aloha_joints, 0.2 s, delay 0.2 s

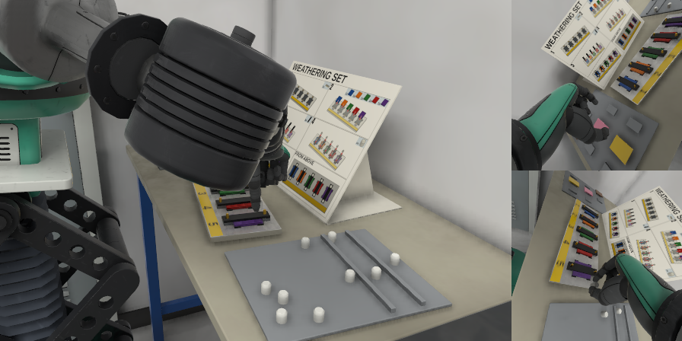R joints 64 67 -84 129 63 -43 3, 366 -105 79, 1 0 -100, 48 88 0, 1, tips 16 36 124, 16 61 125, 7 44 67, -9 40 59, -21 40 54. L joints 89 109 -97 124 98 -42 -22, 371 386 155, 0 0 -100, -86 50 0, 35, tips 15 -12 124, 15 -81 126, 7 -43 74, -10 -40 66, -21 -39 60. Torso joints 260. Base. Camera 65 -768 413, 39 85 -35, 91 -41 0
[1.554, 1.909, -1.690, 2.165, 1.707, -0.735, -0.389, 0.37, 0.015, -0.012, 0.124, 0.015, -0.081, 0.126, 0.007, -0.043, 0.074, -0.010, -0.040, 0.066, -0.021, -0.039, 0.060, 1.111, 1.171, -1.463, 2.250, 1.096, -0.742, 0.055, 0.01, 0.016, 0.036, 0.124, 0.016, 0.061, 0.125, 0.007, 0.044, 0.067, -0.009, 0.040, 0.059, -0.021, 0.040, 0.054, 0.260, 0.000, 0.000, 0.000]

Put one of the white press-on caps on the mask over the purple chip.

[1.554, 1.909, -1.690, 2.166, 1.706, -0.735, -0.388, 0.37, 0.015, -0.012, 0.124, 0.015, -0.081, 0.126, 0.007, -0.043, 0.074, -0.010, -0.040, 0.065, -0.021, -0.039, 0.060, 1.030, 1.012, -1.478, 2.305, 0.813, -0.837, 0.320, 0.00, 0.016, 0.040, 0.123, 0.016, 0.058, 0.124, 0.006, 0.044, 0.066, -0.010, 0.042, 0.059, -0.021, 0.040, 0.053, 0.260, 0.000, 0.000, 0.000]
